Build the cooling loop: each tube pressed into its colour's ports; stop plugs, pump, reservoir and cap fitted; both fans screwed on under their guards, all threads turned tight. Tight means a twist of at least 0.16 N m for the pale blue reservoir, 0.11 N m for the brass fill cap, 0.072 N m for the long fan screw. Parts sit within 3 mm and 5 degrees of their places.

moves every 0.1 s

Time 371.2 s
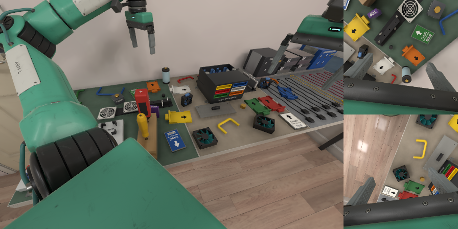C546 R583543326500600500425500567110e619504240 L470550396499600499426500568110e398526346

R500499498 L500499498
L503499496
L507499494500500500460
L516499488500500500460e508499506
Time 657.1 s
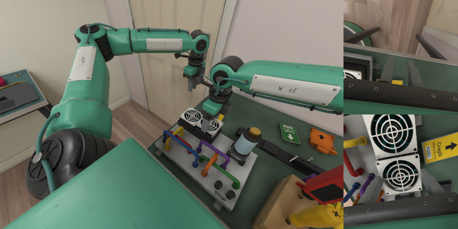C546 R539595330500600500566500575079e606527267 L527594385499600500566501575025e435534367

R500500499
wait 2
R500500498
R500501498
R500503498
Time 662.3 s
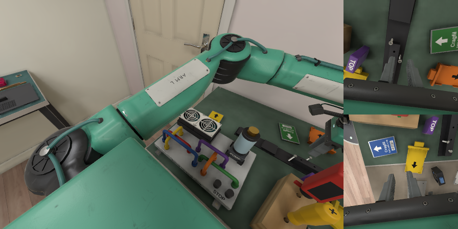C546 R611570247499600501558500582024e645537163 L622601303499600500566501575025e535533333

R500516499 L510506490
R499506500 L503503496
R498501500
hold
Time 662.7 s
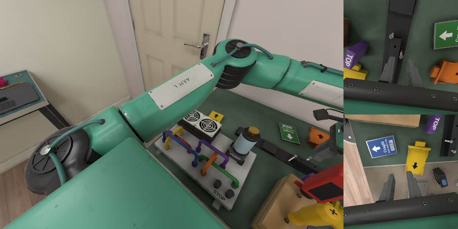C546 R612575246500600500558500582024e645540162 L625603300499600500566501575025e538535330

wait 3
R498499501 L498498501
L497498501
hold
hold
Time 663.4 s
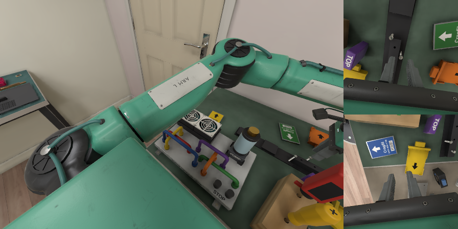C546 R612575247500600500558500582024e645539162 L625603301499600500566501575025e537535330

L499499500
hold
L498502500
L498506500
L498509500
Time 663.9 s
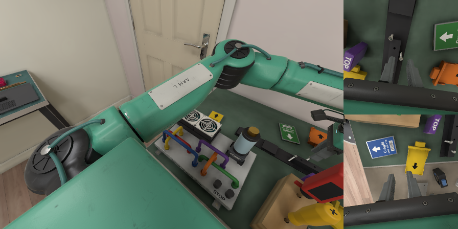C546 R612575247500600500558500582024e645539162 L625605301499600500566501575025e537536331

L499511500
L499511500
L499508500
L498504500
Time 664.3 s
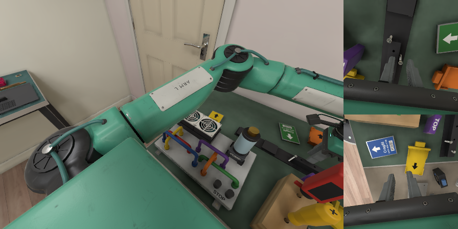C546 R612575247500600500558500582024e645539162 L625609301499600500566501575025e538539331

hold
hold
L499499500500500500475
hold
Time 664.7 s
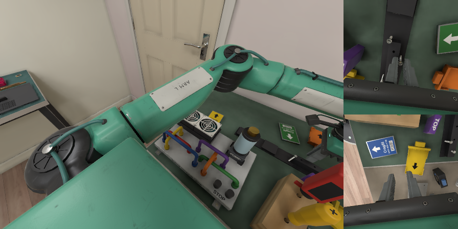C546 R612575247500600500558500582024e645539162 L625610301499600500566501575012e538539331

hold
hold
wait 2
L499492500e501495497
L499484500
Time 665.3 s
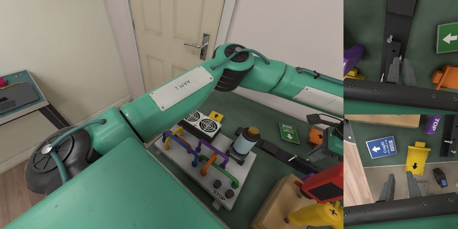C546 R612575247500600500558500582024e645540162 L625608301499600500567501575008e538538331

L498474500
R498499500 L496468501
L484470506
L470476511e477481521
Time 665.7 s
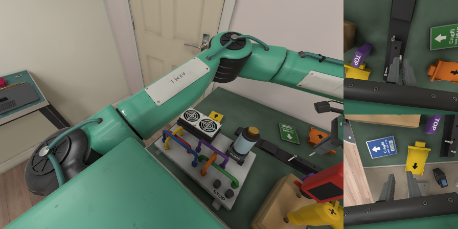C546 R612575247500600500558500582024e645539162 L621597303499600500567500575008e535532333

L457483516e467481530
L449485518e461484534
L446488520e457486534
L446489520e455489532
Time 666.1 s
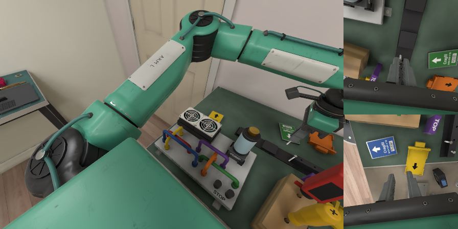C546 R612575247500600500558500582024e645539162 L603591309500600500567500575008e518524346

L446490520e455492529
L446491520e453493526
L446491520e451494524
L445492521e449496522
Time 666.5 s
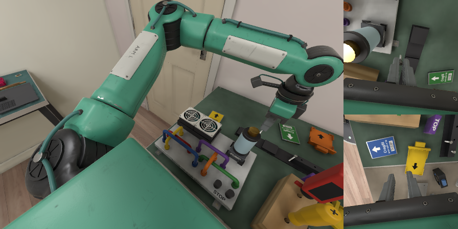C546 R612575247500600500558500582024e645540162 L578587318500600500566500575008e497520358

L445492521e448498519
L445493520e447501517
L446493520e446502514
L446493521e444504511
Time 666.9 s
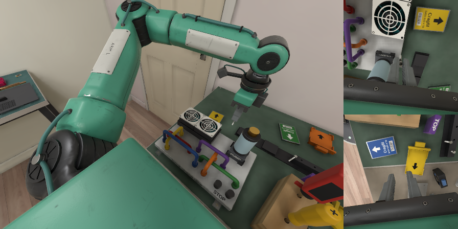C546 R612575247500600500558500582024e645540162 L555584327500600499567501575008e474519365

L445494521e442507508
L445494521500501501500e441508505
L445495521
L446496520
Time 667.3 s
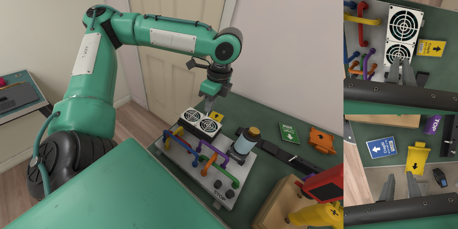C546 R612575247500600500558500582024e645540162 L532582335499600499567501574008e448523367

L446498520
L448501520e443520492
L457509516e454519491
L469516511
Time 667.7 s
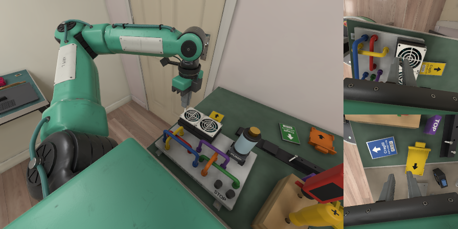C546 R612575247500600500558500582024e646539162 L513584343499600499567501574008e424531364

L484517506
L494514502
hold
L499502499
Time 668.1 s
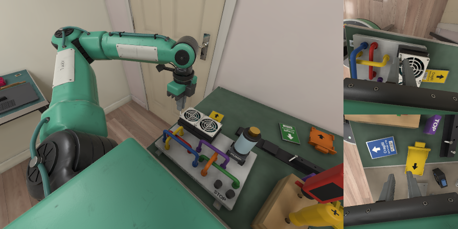C546 R612575247500600500558500582024e646539162 L510589344499600499567501574008e420535363

hold
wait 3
L500499499
L501500499
hold
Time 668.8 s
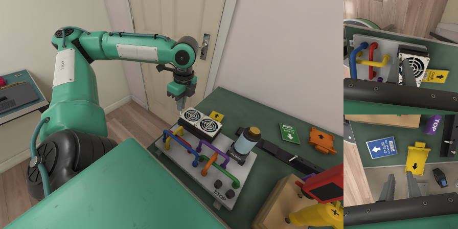C546 R612575247500600500558500582024e646539162 L510589344499600499567501574008e420535363

hold
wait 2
L499500499
L499502499
L500503499
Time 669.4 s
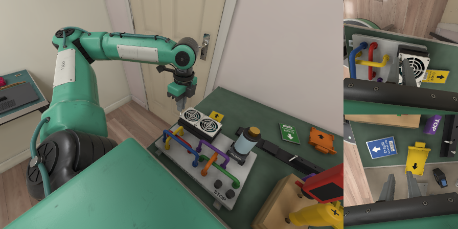C546 R612575247500600500558500582024e646539162 L510590344499600499567501574008e420535363

L500503499
L499502499
L499503499
L499504499
